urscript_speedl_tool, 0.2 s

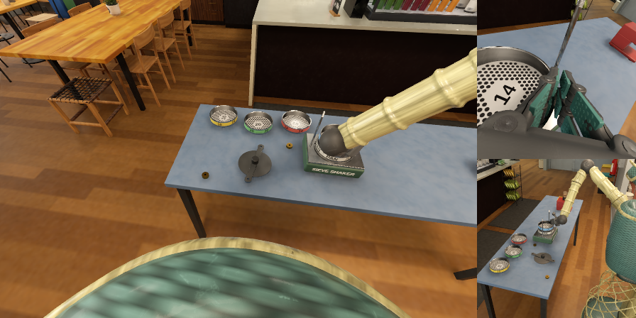R 456 547 523, 72 52 45, 54 -1 -84, 5. Base. Camera 701, 0 77 64, 100 0 0

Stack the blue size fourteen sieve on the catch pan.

speedl(in_tool([-0.042, 0.000, 0.023, 0.00, 0.02, 0.02]), a=5)
rq_move(254)
set_base([0.000, 0.000, 0.00])
